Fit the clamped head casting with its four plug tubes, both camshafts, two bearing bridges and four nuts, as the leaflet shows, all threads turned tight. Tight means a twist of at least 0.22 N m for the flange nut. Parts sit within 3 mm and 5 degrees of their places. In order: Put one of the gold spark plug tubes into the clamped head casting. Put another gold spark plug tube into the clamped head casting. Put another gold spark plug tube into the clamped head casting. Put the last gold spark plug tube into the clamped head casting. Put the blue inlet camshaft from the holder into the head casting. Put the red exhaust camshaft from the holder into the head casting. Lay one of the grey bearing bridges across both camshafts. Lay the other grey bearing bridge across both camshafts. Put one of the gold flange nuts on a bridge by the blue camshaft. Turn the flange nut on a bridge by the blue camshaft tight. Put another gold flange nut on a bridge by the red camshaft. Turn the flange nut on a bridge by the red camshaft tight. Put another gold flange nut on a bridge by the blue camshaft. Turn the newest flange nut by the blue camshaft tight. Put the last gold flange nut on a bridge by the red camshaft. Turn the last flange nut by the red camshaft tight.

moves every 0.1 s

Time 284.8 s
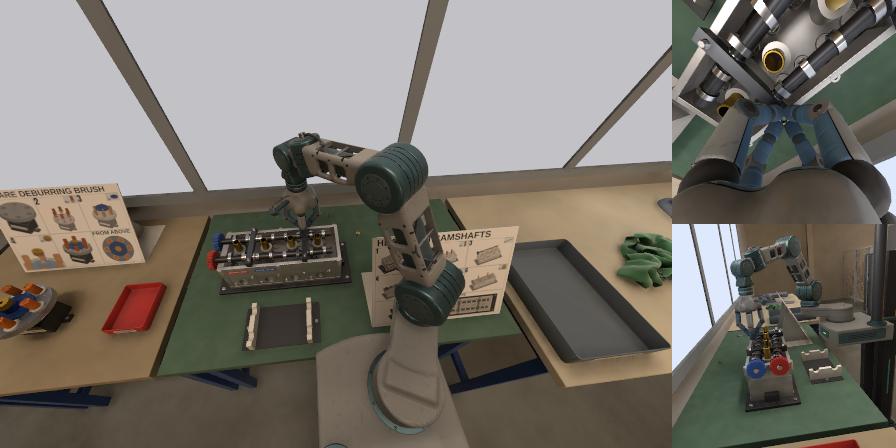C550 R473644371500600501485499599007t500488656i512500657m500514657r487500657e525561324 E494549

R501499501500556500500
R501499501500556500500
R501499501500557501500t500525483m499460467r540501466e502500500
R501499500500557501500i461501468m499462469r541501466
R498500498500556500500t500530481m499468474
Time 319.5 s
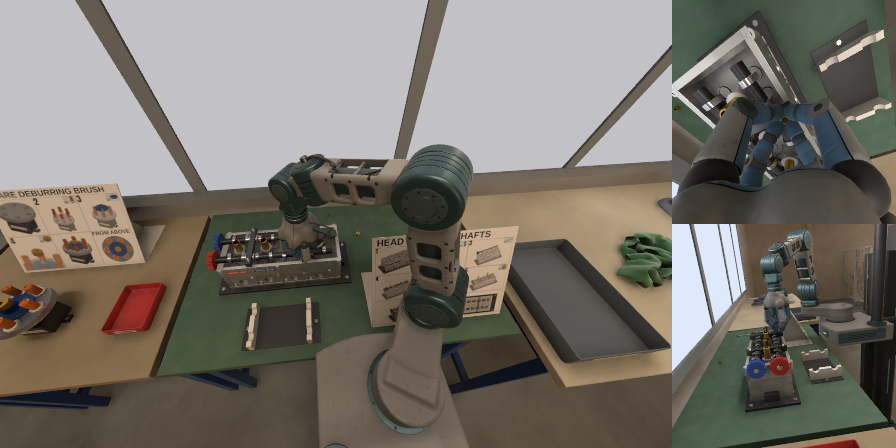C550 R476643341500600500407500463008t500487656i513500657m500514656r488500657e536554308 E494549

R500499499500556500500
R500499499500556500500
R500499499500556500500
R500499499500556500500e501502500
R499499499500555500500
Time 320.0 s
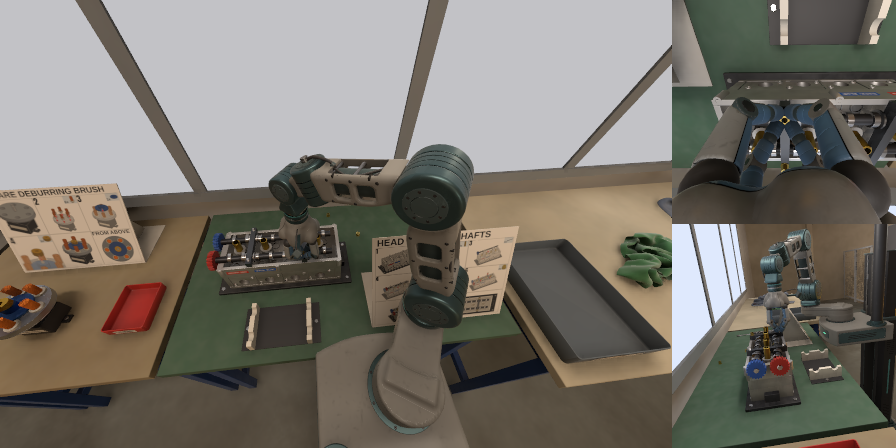C550 R477643341500600500429500571008t500487656i514500657m500514656r488500657e536554308 E494549

R499499499500555500500
R499499499500556500500
R499499499500556500500
R499499500500556500500
R499499500500556500500t500524484i460500467m501463470
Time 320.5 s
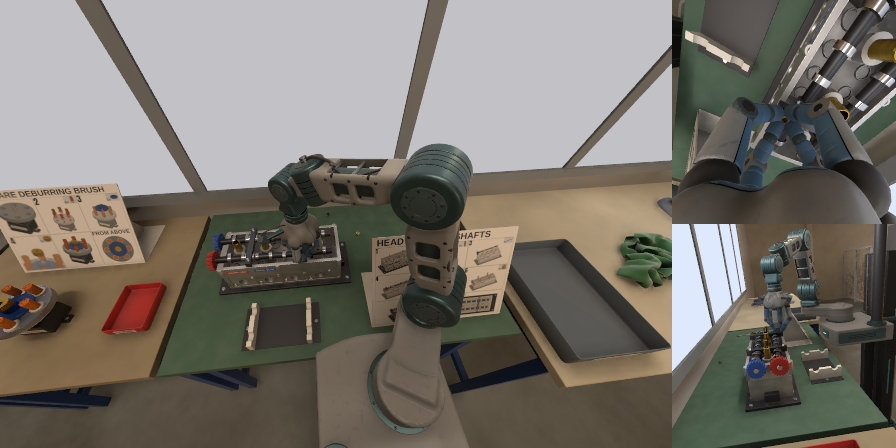C550 R477644341501600500526500596008t500487656i513500657m500514656r488500657e536554309 E494549

R499499500500556500500
R499499500500556500500
R499499500501556500500e502501499
R499499500501555500500
R499499500500555501500t500518489i468500477m501470479r531500478
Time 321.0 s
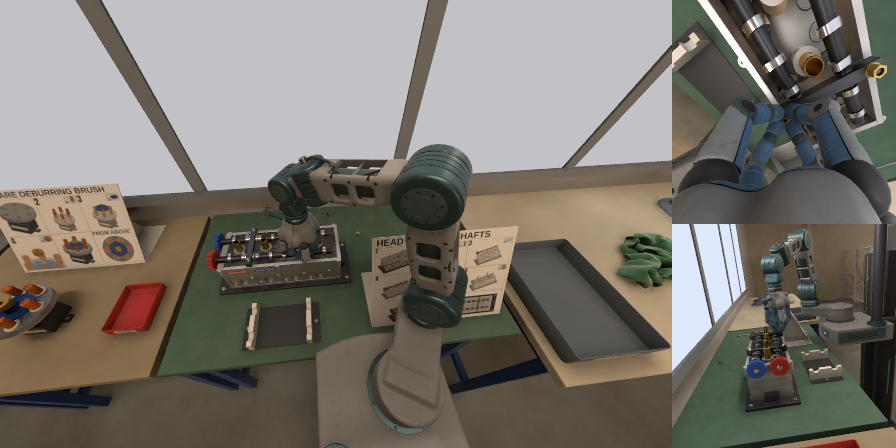C550 R476644341500600500597500526008t500487656i514500657m500514656r489500657e535554309 E494549

R499499501500556500500t500506497i488500494m500489494r511500494
R500499501500553500500t500499500i501500500m500501500r499500500
R500500500500533500500t500497500i503500500m500503500r497500500
R500500500t500495500i505500500m500505500r495500500
Rt500494500i507500499m500506499r492500499
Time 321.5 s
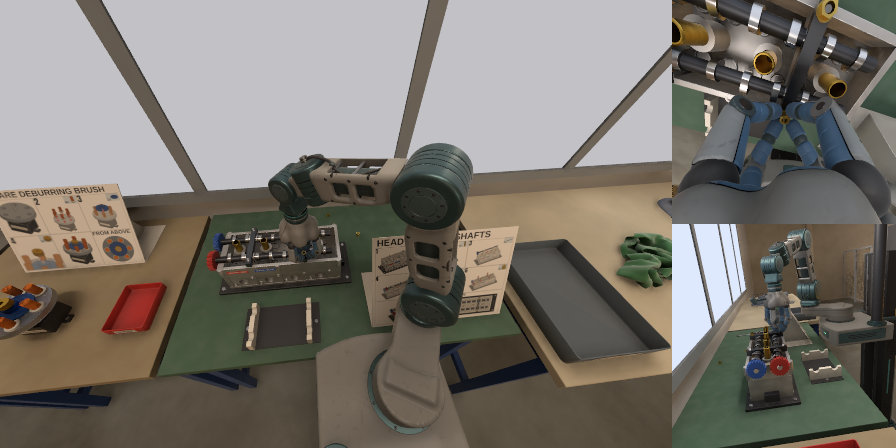C550 R476644341500600500594500466016t500482656i517500658m500518657r484500658e536553309 E494549

R500500500500500500500t500495501m500505500
Ri503500500m500503501
Rm500501501r498500500
R500500500500496500500
R500499500500477500500
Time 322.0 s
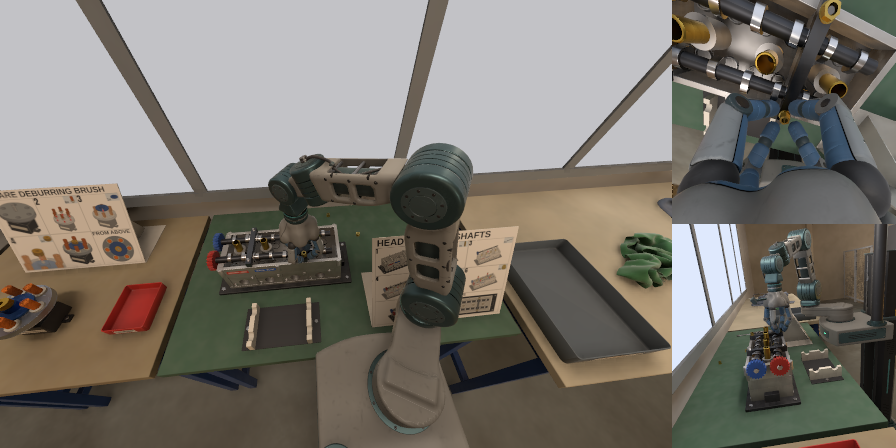C550 R476644341500600500596500472024t500478657i522500658m500522657r478500657e536553309 E494549

R501499500500456500500
R501500500500446500500
R500500500500444500500
R500500500500444500500
R500500500500444500500
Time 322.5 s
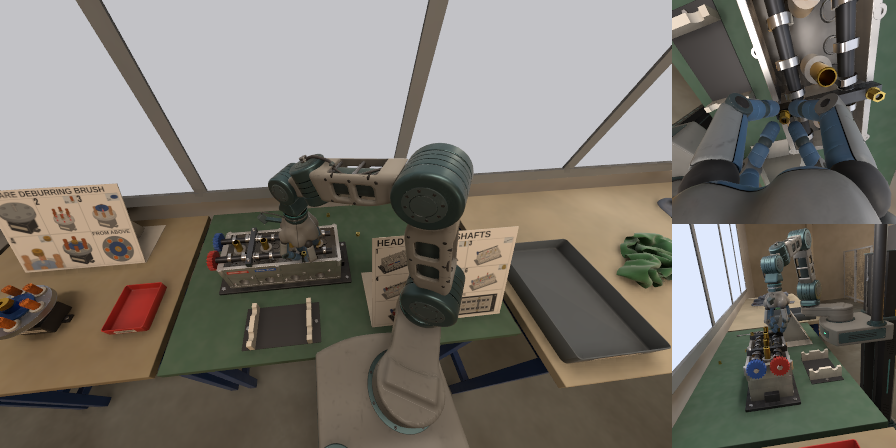C550 R476643341500600500575500566024t500478657i522500658m500522657r478500657e536553308 E494549

R500500500500444500500
R500500500500444500500e502504500
R500500500499444500500
R501500500499444500500
R499500501500445500500
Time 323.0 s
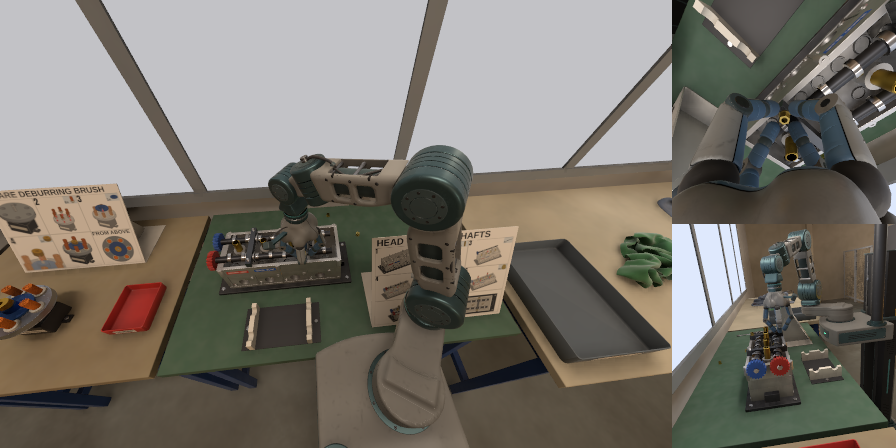C550 R476643341500600500479500598024t500478657i522500658m500522657r478500657e536554309 E494549

R499500500500445500500
R500499500500444500500
R500500500500444500500
R500500500500444500500
R501500500500444500500
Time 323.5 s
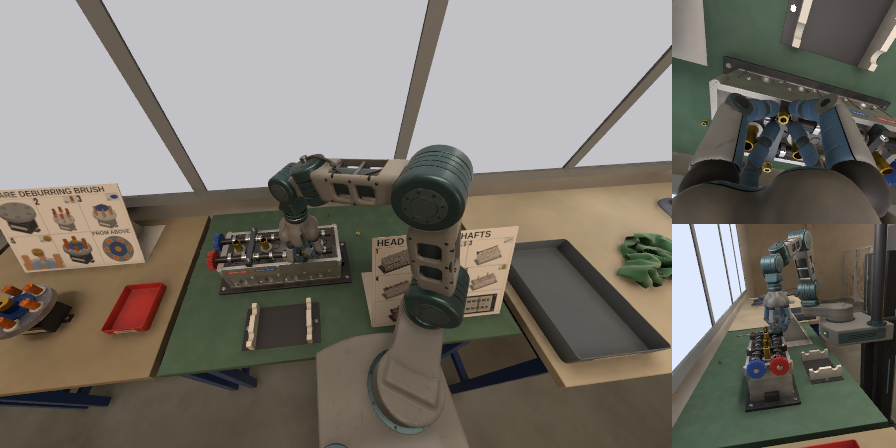C550 R476643341500600500405500530024t500478657i522500658m500522657r478500657e536554309 E494549

R501500500500445500500
R500500500500445500500
R499500500500444500500
R500500500500444500500
R500500500500444500500
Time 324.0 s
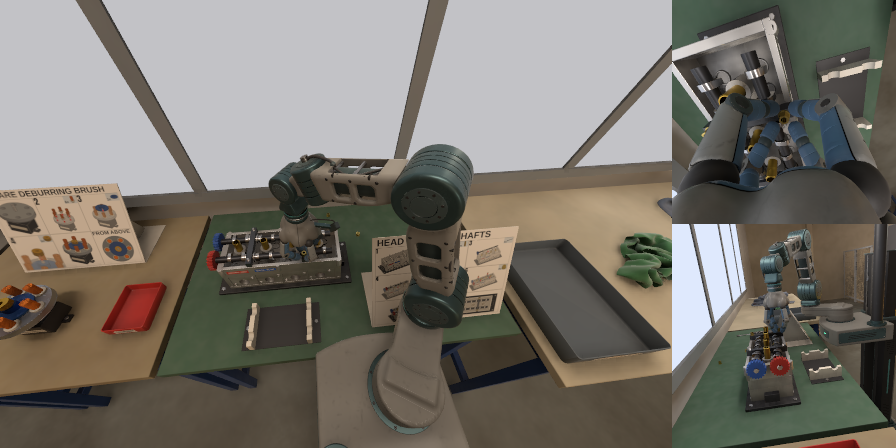C550 R476643341500600500426500432024t500478657i522500658m500522657r478500657e536554309 E494549

R500500500500444500500
R500500500500444500500
R500500500500445500500
R500500499500445500500
R500500500500444500500t500504500i495500500m500495500r504500500
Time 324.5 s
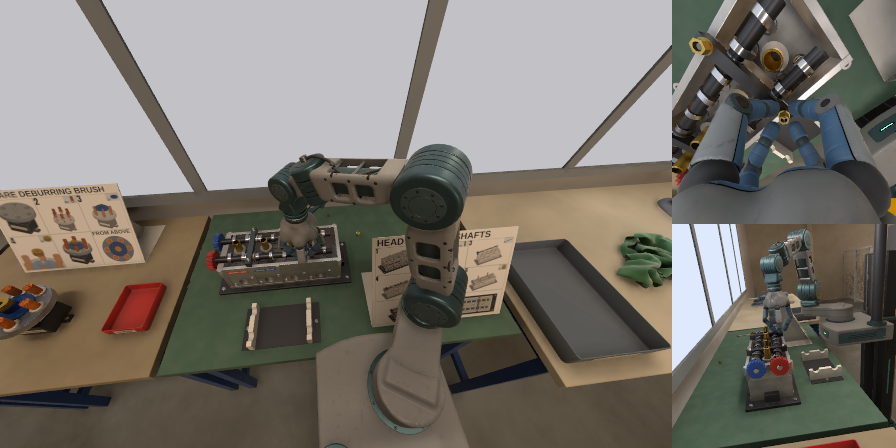C550 R476643341500600499512499401024t500478657i522500658m500522657r478500657e536554309 E494549

R500500500500444501500e504503499
R500500500500448501500t500504500i495500500m500495500
R501499500500468500500t500504500i495500500m500495500r504500500
R499500500500489500500t500504500i495500500m500495500r504500500
R500500500t500504501i495500500m500495500
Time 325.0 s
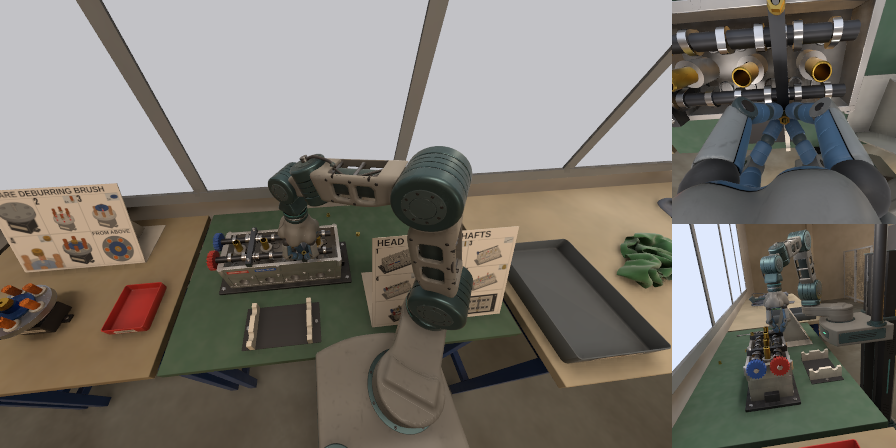C550 R476643341500600499574499433011t500485657i516500658m500515658r484500657e536555309 E494549

Rt500504500i500500499m500500499r504500500
R500500500500500500500t500504498i491500496m500492496r507500497
Rt500515490i475500484m500476485r523500486
R500500500500513500500t500520487i467500478m500468479r529500480
R500500500500535500500t500519488
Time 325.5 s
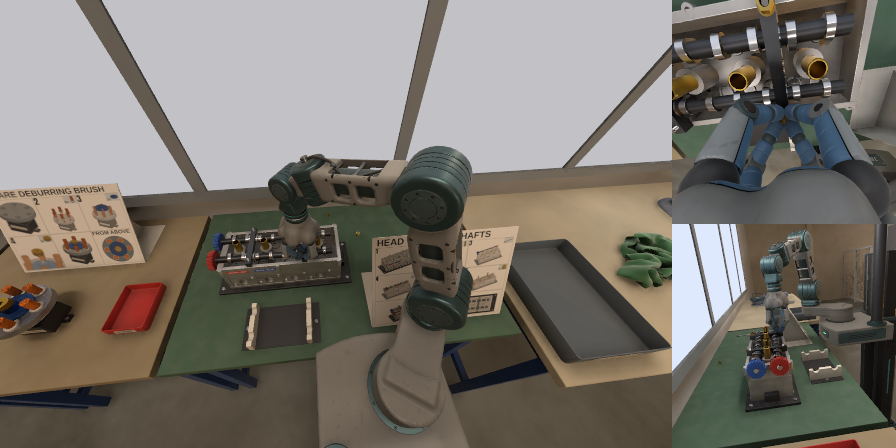C550 R476643341500600499569500427007t500487656i514500657m500514657r486500657e536555309 E494549

R500499500501550500500t500519488i467500477m500468478r530500479
R500499499501555500500t500521486i464500474m500464474r533500476
R500499499500556500500t500524484i461500470m500461470r536500472
R500499500500556500500t500525483i460500468m500460468r538500470
R500499500500556500500
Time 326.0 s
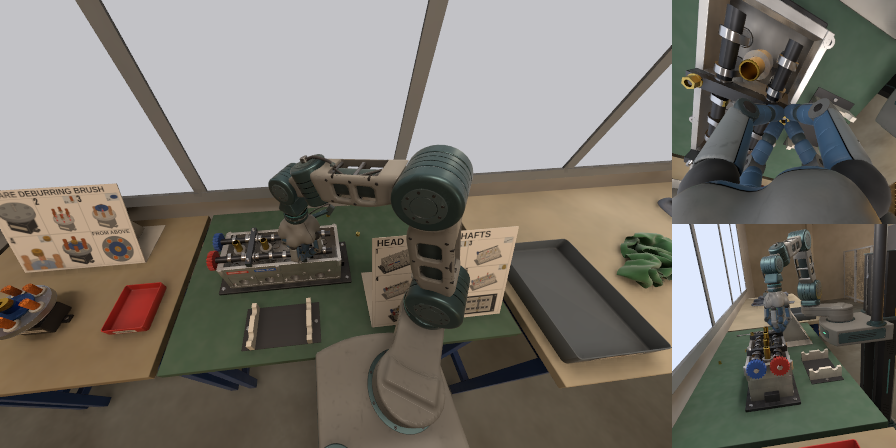C550 R476644341500600500466500406006t500488656i513500657m500513657r487500656e536554308 E494549

R500499499500556500500
R500499499500556500500
R500499500500556500500
R500499500500556500500e500503501
R500499500500556500500
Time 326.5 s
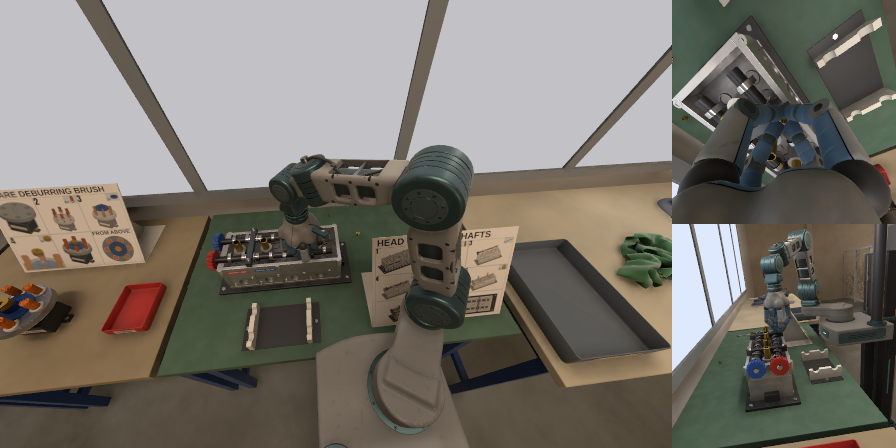C550 R477644341500600500401500484006t500488656i513500657m500513657r487500656e536554309 E494549

R500499500500556500500
R499499500500556500500
R499499500500556500500
R499499500500555500500
R499499500500555500500
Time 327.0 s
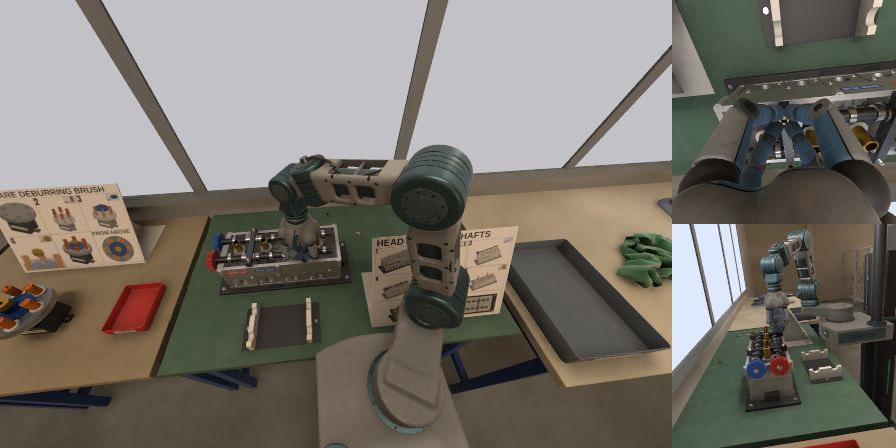C550 R476644341500600500429500570006t500488656i513500657m500513657r487500656e536554309 E494549

R500500500500556500500
R500499500500556500500
R500499500500556500500
R500500500500556500500
R500500500500556500500e500504501
